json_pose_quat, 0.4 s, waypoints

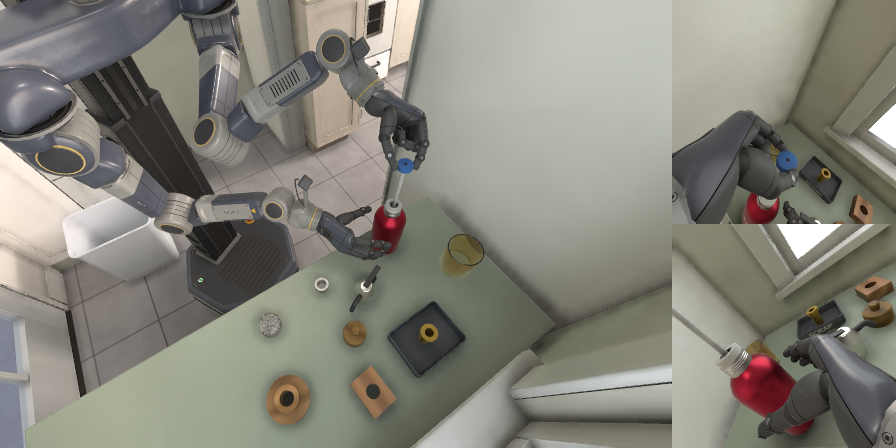R 609 37 96, 64 71 -28, 74 -67 -1, 95, tips 15 -8 124, 21 101 126, 4 102 125, -13 103 122, -28 102 104. L 635 67 304, 43 -67 -61, -84 -54 0, 13, tips 15 -27 124, 15 -65 125, 6 -45 63, -10 -43 56, -22 -42 51. Camera 717 -346 736, -26 46 -85, 88 48 -1
{"right": {"position": [0.609, 0.037, 0.096], "rotation": [0.246, -0.732, -0.323, -0.548], "gripper": 0.095, "thumb": [0.015, -0.008, 0.124], "index": [0.021, 0.101, 0.126], "middle": [0.004, 0.102, 0.125], "ring": [-0.013, 0.103, 0.122], "little": [-0.028, 0.102, 0.104]}, "left": {"position": [0.635, 0.067, 0.304], "rotation": [0.214, 0.786, -0.430, 0.389], "gripper": 0.013, "thumb": [0.015, -0.027, 0.124], "index": [0.015, -0.065, 0.125], "middle": [0.006, -0.045, 0.063], "ring": [-0.010, -0.043, 0.056], "little": [-0.022, -0.042, 0.051]}}

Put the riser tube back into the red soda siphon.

{"right": {"position": [0.629, 0.060, 0.088], "rotation": [0.242, -0.731, -0.325, -0.549], "gripper": 0.096, "thumb": [0.015, -0.010, 0.124], "index": [0.021, 0.101, 0.125], "middle": [0.004, 0.103, 0.125]}, "left": {"position": [0.634, 0.066, 0.229], "rotation": [0.213, 0.786, -0.432, 0.389], "gripper": 0.000, "thumb": [0.017, -0.047, 0.117], "index": [0.018, -0.045, 0.118], "ring": [-0.011, -0.043, 0.056], "little": [-0.021, -0.041, 0.051]}}
